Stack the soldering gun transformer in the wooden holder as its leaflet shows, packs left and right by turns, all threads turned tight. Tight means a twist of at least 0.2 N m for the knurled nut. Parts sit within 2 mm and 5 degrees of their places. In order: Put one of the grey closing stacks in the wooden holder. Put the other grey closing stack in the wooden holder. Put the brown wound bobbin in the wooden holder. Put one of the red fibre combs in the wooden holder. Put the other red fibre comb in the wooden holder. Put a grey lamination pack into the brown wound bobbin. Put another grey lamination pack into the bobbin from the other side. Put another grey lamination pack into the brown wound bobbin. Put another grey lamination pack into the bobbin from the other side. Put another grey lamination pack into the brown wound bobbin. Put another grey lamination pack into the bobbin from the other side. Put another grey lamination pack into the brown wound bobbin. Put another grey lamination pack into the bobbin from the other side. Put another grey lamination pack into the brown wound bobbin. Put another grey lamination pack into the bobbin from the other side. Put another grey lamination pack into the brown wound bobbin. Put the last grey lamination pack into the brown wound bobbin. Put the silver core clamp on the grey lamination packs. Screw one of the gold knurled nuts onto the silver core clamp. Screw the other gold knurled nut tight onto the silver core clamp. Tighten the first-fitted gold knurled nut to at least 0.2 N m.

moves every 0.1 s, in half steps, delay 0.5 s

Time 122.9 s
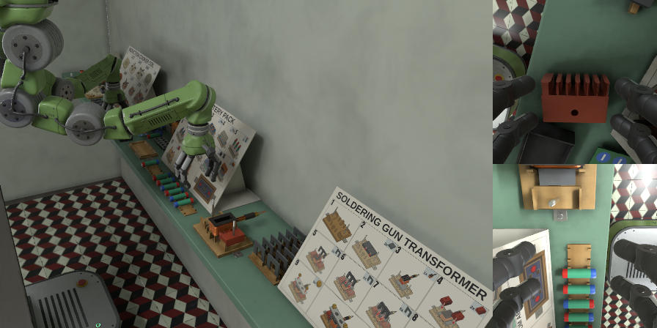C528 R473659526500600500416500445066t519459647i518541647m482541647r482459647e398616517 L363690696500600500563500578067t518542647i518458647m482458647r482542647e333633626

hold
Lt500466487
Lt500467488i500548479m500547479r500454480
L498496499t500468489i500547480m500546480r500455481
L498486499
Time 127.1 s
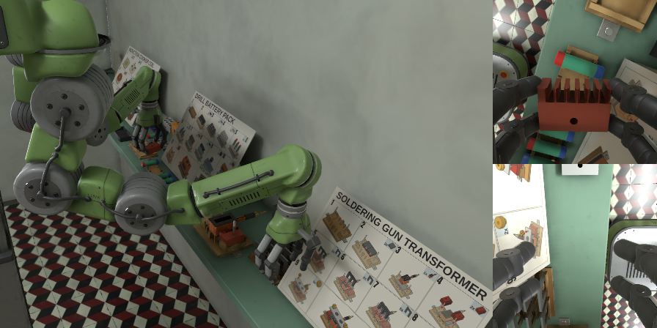C528 R531659431500600500416500446066t519459647i518541647m482541647r482459647e456616424 L423673602500600500563500577053t518534646i518465646m482465646r482534646e392627534

hold
hold
L501492496
L504474493500496500500
L507454485500486500500
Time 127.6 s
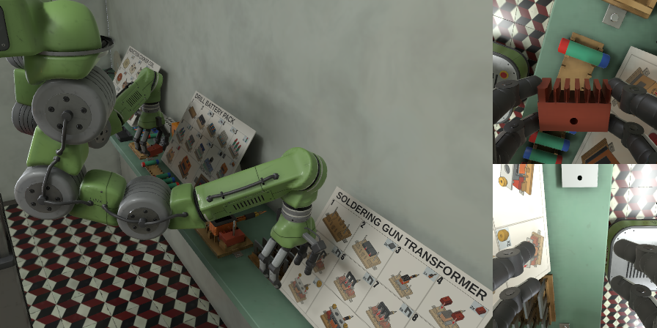C528 R531659430500600500416500446066t519459647i518541647m482541647r482459647e457616422 L423674601500600500563500577053t518534646i518465646m482465646r482534646e393627532

L524448463500464500500
L542454436500442500500
L554470423500430500500
L558484418498424499500
L559494417498422499500
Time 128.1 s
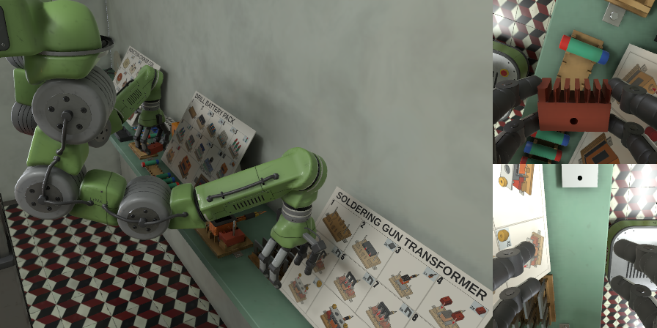C528 R532659430500600500416500446066t519459647i518541647m482541647r482459647e458616422 L425669600500600500560500580053t518534646i518465646m482465646r482534646e393625532

L559498417497420500500
L559500417497420500500
L558502415498422499500
L558500415498422499500
L558500415498422499500
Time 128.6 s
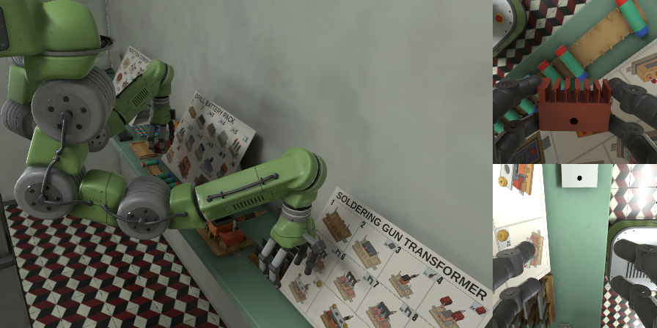C528 R532659430500600500416500446066t519459647i518541647m482541647r482459647e458616422 L439661580500600501500499600053t518534646i518465646m482465646r482534646e395626522

L559500417498422499500
L558500418498422499500
L558498418498422499500
L558498418498422499500
L559500417498420499500
